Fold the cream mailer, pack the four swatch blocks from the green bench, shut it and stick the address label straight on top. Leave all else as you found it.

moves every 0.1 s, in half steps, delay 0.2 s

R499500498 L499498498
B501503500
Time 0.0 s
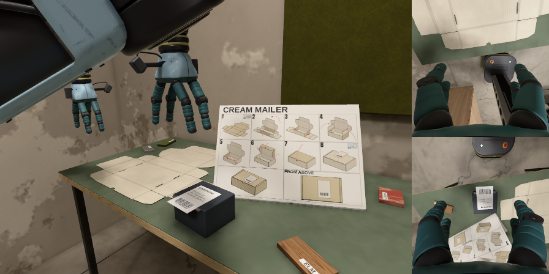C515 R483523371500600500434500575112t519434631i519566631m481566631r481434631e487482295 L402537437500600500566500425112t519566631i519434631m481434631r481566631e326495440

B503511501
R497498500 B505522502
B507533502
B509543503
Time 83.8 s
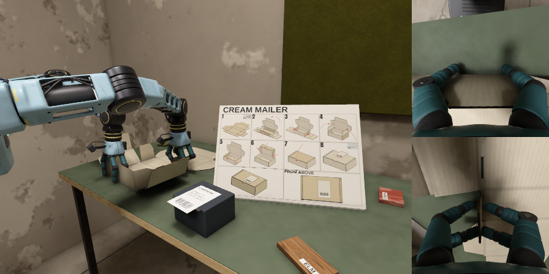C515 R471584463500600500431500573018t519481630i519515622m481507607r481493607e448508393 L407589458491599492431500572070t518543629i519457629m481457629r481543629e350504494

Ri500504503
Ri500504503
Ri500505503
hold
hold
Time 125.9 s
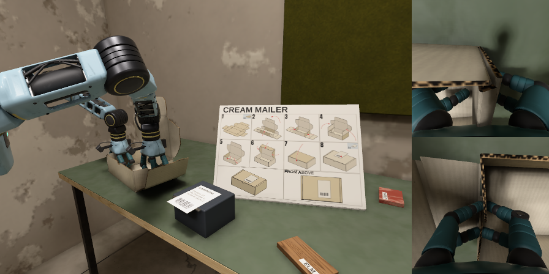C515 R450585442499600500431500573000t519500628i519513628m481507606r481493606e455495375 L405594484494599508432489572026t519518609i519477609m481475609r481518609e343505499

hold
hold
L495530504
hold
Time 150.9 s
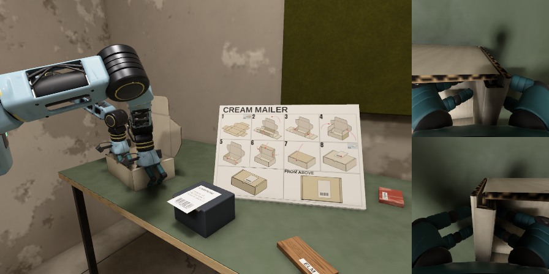C515 R447593438508599492435511575030t519481609i519527612m481527612r481481609e455499379 L404594485492599510432487572021t519519609i519481609m481481609r481518609e343506499

R492522509m500517505
R495530507m500515504
R495536504496500498500i500519503
R497536502m500514503
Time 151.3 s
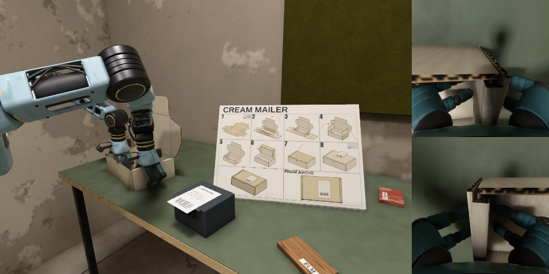C515 R447593438504600495435507575034t519481609i519531614m481530614r481481609e455499378 L404594485492599510432487572021t519519609i519481609m481481609r481518609e343506499

R497536502i500518503m500513503
hold
hold
Rm500514504 Lm500498503
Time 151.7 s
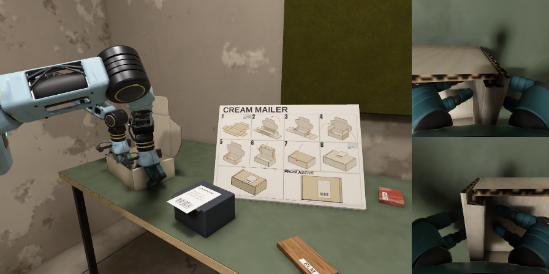C515 R446593439503600496435505576032t519481609i519529613m481529613r481481609e455499377 L404594485492599510432487572022t519519609i519481609m481481609r481518609e343506499

Rm500514504
hold
Rm500514504
Rm500513504
Lm500498502
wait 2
R500514500 L497506500i500486508e503494498
R499490498 L500484497e500482497
R497450500 L502444493e493464498
R493410498m500511502 L498402491m500501500e482448499
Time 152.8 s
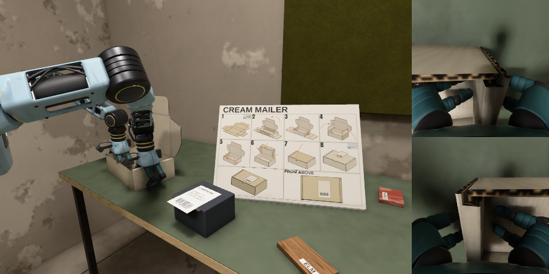C515 R446593439503600496435505575032t519481609i519529613m481529613r481481609e455499377 L404593485491599510432487572022t519519609i519480610m481480610r481518609e343505499

R492378486i500502498m500498497 L485374494i500503498m500502498e464438503
R493368472i500491492m500492493 L470368501i500510494e451438506
R501372459i500488491m500489493 L454372513i500511493e438446508
R506384452i500488493m500489495 L448384521i500508495e432452508
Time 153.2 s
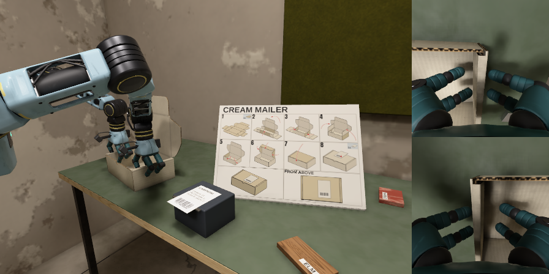C515 R446581439505600494435508575040t519481609i519537618m481533616r481481609e455493374 L404580485491599510432487572033t519519609i519469616m481480611r481518609e340498499

R506422462i500491496 L460422517
R503458478 L478460507
L491488502
Ri500498500
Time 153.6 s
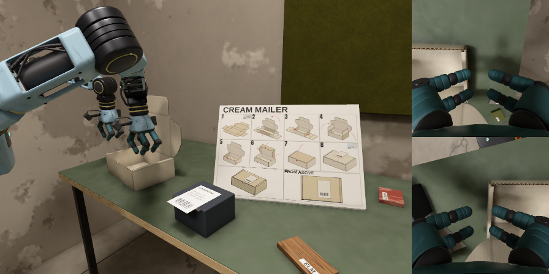C515 R446561432505600494435508575025t519481609i519522609m481520609r481481609e454483362 L396560487492599511432487572022t519519609i519481610m481481609r481519609e328489500

hold
hold
Lt500502503i500498503m500498503r500502503
Lt500512513i500489513m500489513r500512513
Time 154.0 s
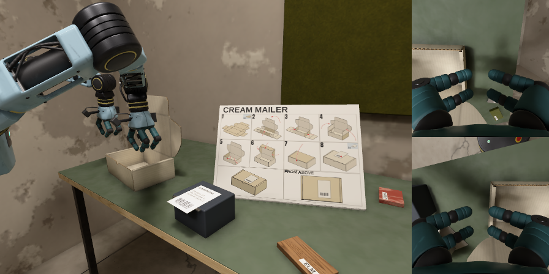C515 R447560431505600493435509575022t519481609i519519609m481519609r481481609e454483362 L396559488491599511432486572022t519519609i519481609m481481609r481519609e328488500

Lt500527521i500471521m500471521r500529521
Lt500537518i500461518m500461518r500540518
Lt500534509i500465510m500465510r500535510
Li500481503m500481503r500520503
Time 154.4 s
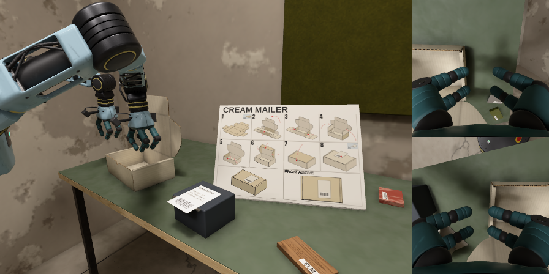C515 R446560431505600493435509575022t519481609i519519609m481519609r481481609e454483362 L396559488491599511432486572045t519532623i519470622m481470622r481530622e328488500

Lt500509499i500489499m500489499r500510499
Lr500504499
Li500497499
Rt500498503i500502503m500502503r500498503 Lm500499500
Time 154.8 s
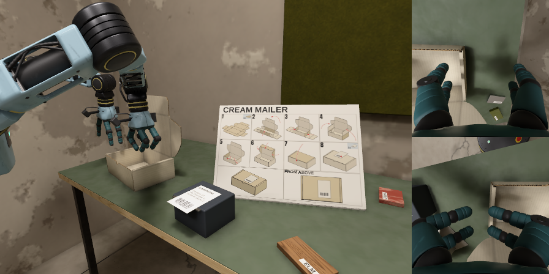C515 R446560431505600493435509575022t519481609i519519609m481519609r481481609e454483362 L396559488491599511432486572112t519565632i519437632m481437632r481563632e328488500

Rt500489513i500511513m500511513r500489513 Lr500501500
Rt500474520i500528521m500528521r500472521
Rt500464518i500539518m500539518r500461519
Rt500466509i500535510m500535510r500465511
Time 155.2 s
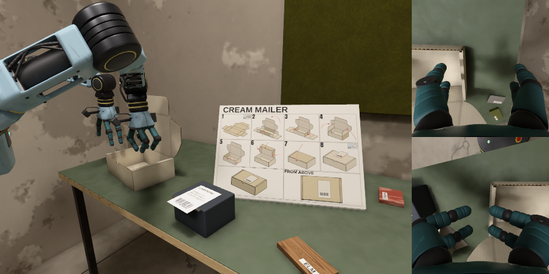C515 R447560431505600493435509575029t519477614i519522613m481522613r481478613e454483362 L396559488491599511432486572112t519566631i519434631m481434631r481566631e328488500

Ri500520503m500520503r500480503
Ri500511500m500511500r500489500
Rt500497499r500495499
hold
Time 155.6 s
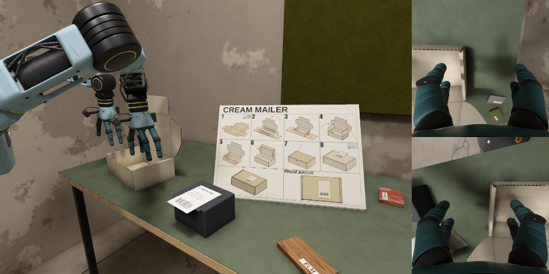C515 R447560431505600493435509575109t519437632i519561632m481561632r481439632e454483362 L396559488491599511432486572112t518566631i519434631m481434631r481566631e328488500

R501478489505494496500t500499500 L491496507499490498500t500488500i500512500m500512500r500488500
R505440471508484491500 L480494523500476497500
R507404454513476484500 L467490536499462496500t500489500i500512500m500511500r500489500
R508386443515470483500 L461488541499456496500t500490500i500511500m500510500r500489500
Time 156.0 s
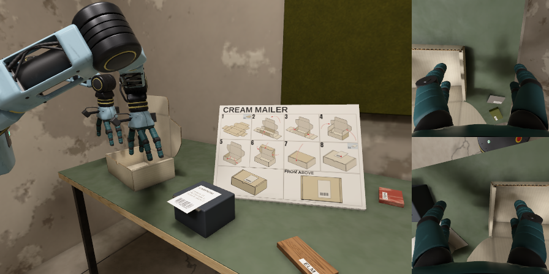C515 R447559431505600494434508575112t519434631i519566631m481566631r481434631e454483361 L395559488491599510431486571111t519563632i519436631m481436631r481564631e328489501

R508380440516468482500 L459488542499452496500t500498501i500504501m500503501r500496501
R510380439514468482500 L460488547499452496500t500494500i500510501m500510501r500490501
R511380440514468482500 L460488547500452497500t500497499i500503499m500503499r500497499e454500503
R511380440514468482500 L460488547502452496500t500498499i500502499m500501499r500498499e456502502
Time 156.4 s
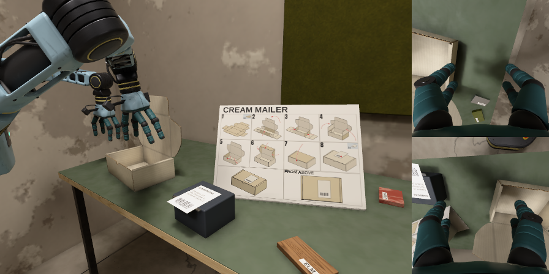C515 R448541423515599505424508564112t519434631i519566631m481566631r481434631e453479345 L390557495492599507416489553083t519550632i519450632m481449632r481550632e320489502

R510380439515468480500 L461488544502452496500t500500499i500500499m500500499r500500499e457502501
R509380437515468480500 L461488544501452494500i500499500r500501500e457506501
R507400448510474484500 L459488545499452496500e459506499
R504440469505484491500 L459488545499452496500
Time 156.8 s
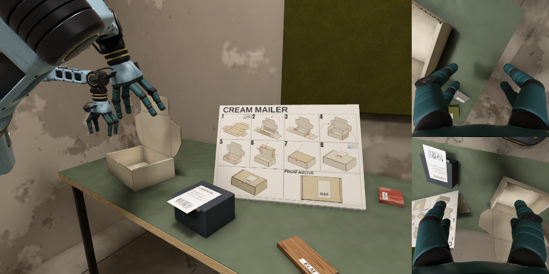C515 R451521413524596518414512549112t519434631i519566631m481566631r481434631e449481329 L383555503493600505404491526077t519547631i519454631m481452631r481547631e311490503

L460490547499452496500
R500492497 L460490547499452496500
L460488547499452496500
L459488545500452497500
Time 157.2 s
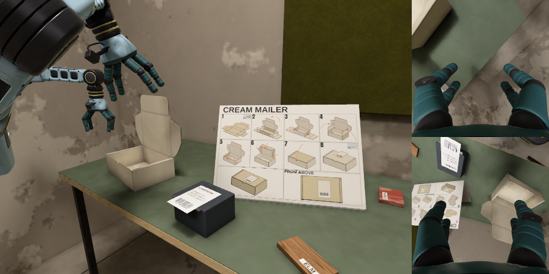C515 R452508407527593526409516540112t519434631i519566631m481566631r481434631e447484322 L377553511495600502400495498078t519547631i519453631m481453631r481547631e304492503

L459488545502452496500
L461488544502452496500
L461488544499452496500
L461488544499452496500e472506494
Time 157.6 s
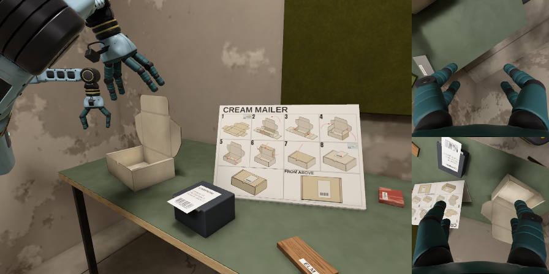C515 R452508407527593526409516539112t519434631i519566631m481566631r481434631e447483322 L369551520497600501406498466078t519547631i519453631m481453631r481547631e295495502

L467490536500462497500
L479494522502476499500
hold
L497498500
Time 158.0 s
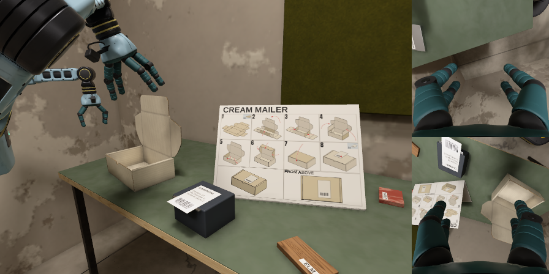C515 R452508407527593526410516539112t519434631i519566631m481566631r481434631e447483322 L364550527500600500417500444078t519547631i519453631m481453631r481547631e292496501

L500498497500500500500
hold
B501500500
B508499494
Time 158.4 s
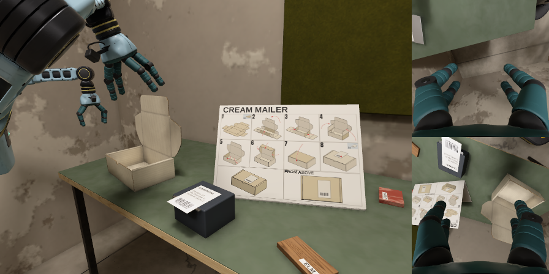C515 R452508407527593526410516540112t519434631i519566631m481566631r481434631e447483322 L363550528500600500420500441078t519547631i519453631m481453631r481547631e291496501

R499500498 L499500498 B520497485
B532496476
B541495471
B543494469
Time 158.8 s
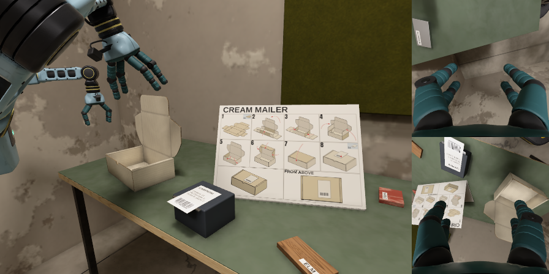C515 R456507406529592525411516542112t519434631i519566631m481566631r481434631e449483322 L371549530500600500418500443078t519547631i519453631m481453631r481547631e297496505

B539494471
B529496478
B515498488
B508500495
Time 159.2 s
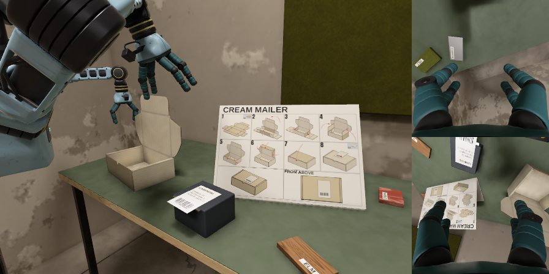C515 R476508407530593522415516550112t519434631i519566631m481566631r481434631e459483322 L402550538499600499413499451078t519547631i519453631m481453631r481547631e326496520

B515502494
B526503489
B531503486
B527503488
